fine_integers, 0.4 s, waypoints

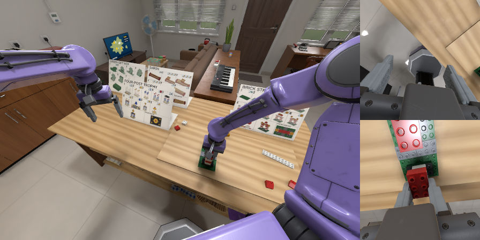R 392 -247 113, -1 0 -100, -53 -85 0, 31. L 559 178 335, 0 0 -100, 0 -100 0, 94. Base. Camera 129 -19 672, 69 -18 -70, -25 -97 0
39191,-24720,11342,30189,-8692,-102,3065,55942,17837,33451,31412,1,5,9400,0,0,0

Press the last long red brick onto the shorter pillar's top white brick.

39208,-24804,10102,30193,-8692,-114,24,55991,17759,33453,31419,1,1,9400,2,2,2
